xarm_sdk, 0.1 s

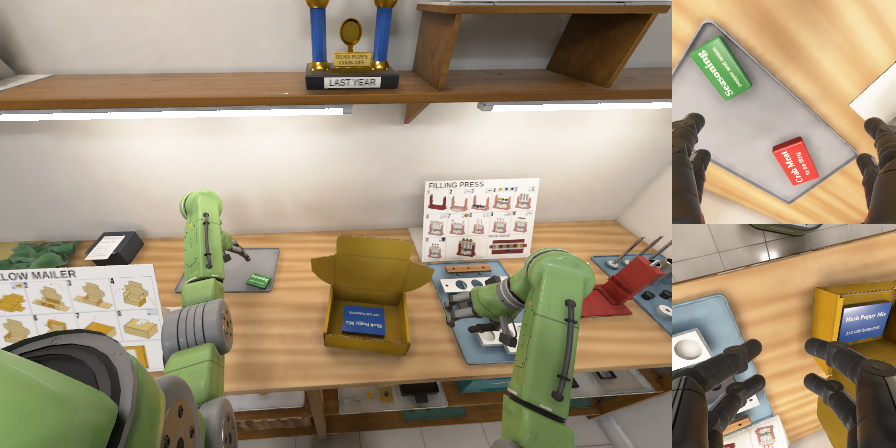R 492 -194 166, 11 29 -95, -13 95 27, 37, tips 19 -27 146, 18 26 146, -18 26 146, -18 -26 146. L 514 502 115, 2 12 -99, -84 54 5, 126, tips 19 78 144, 18 -78 145, -18 -77 145, -18 78 144. Base. Camera 115 23 750, 72 19 -66, 26 -97 0
right.set_servo_cartesian([491.7, -193.5, 166.5, 164.1, 8.5, -174.6])
right.set_gripper_position(248)
right.move_thumb(18.5, -26.5, 146.5)
right.move_index(18.4, 26.3, 146.4)
right.move_middle(-18.4, 26.2, 146.5)
right.move_ring(-18.4, -26.0, 146.5)
left.set_servo_cartesian([513.5, 502.1, 115.3, 177.3, 6.2, -123.0])
left.set_gripper_position(850)
left.move_thumb(18.6, 77.7, 144.2)
left.move_index(18.4, -77.5, 145.0)
left.move_middle(-18.4, -77.5, 145.0)
left.move_ring(-18.4, 77.9, 144.2)
base.move(0.0, 0.0, 0.0)

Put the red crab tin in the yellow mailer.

right.set_servo_cartesian([491.8, -193.6, 166.3, 164.1, 8.4, -174.6])
right.set_gripper_position(246)
right.move_thumb(18.4, -25.9, 147.2)
right.move_index(18.4, 26.4, 146.2)
right.move_middle(-18.4, 25.6, 146.5)
right.move_ring(-18.4, -25.9, 146.5)
left.set_servo_cartesian([535.4, 566.0, 113.3, 178.6, 10.0, -109.3])
left.move_thumb(18.5, 78.4, 144.1)
left.move_index(18.4, -77.4, 145.1)
left.move_middle(-18.4, -77.4, 145.1)
left.move_ring(-18.4, 78.6, 143.5)
base.move(0.0, -0.2, 0.0)
